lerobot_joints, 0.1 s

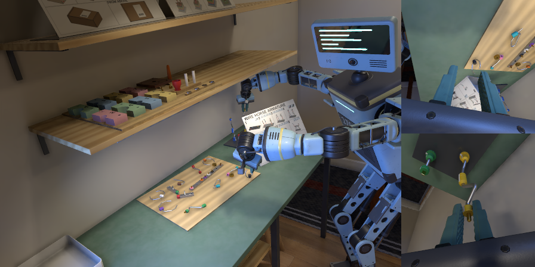R joints 129 70 -118 62 -99 76 -102, 494 -707 179, 4 -34 -94, 100 10 0, 15. L joints 117 24 -99 52 129 -77 71, 639 134 215, -8 -53 -85, 75 -59 29, 32. Torso joints 437. Base. Camera 831 1293 916, 0 -92 -40, -99 6 -12
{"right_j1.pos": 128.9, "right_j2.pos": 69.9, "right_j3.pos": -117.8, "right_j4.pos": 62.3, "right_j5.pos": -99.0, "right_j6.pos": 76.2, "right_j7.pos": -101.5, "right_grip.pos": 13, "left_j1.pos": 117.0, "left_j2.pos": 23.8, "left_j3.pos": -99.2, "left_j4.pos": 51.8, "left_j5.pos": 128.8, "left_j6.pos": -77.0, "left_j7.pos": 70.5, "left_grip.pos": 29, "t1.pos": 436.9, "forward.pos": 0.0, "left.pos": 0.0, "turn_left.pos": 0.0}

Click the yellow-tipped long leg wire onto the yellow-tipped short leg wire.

{"right_j1.pos": 128.9, "right_j2.pos": 69.8, "right_j3.pos": -117.8, "right_j4.pos": 62.2, "right_j5.pos": -99.0, "right_j6.pos": 76.2, "right_j7.pos": -101.5, "right_grip.pos": 27, "left_j1.pos": 116.9, "left_j2.pos": 24.0, "left_j3.pos": -99.2, "left_j4.pos": 52.1, "left_j5.pos": 128.8, "left_j6.pos": -76.8, "left_j7.pos": 70.6, "left_grip.pos": 33, "t1.pos": 436.9, "forward.pos": 0.1, "left.pos": 0.1, "turn_left.pos": 0.0}
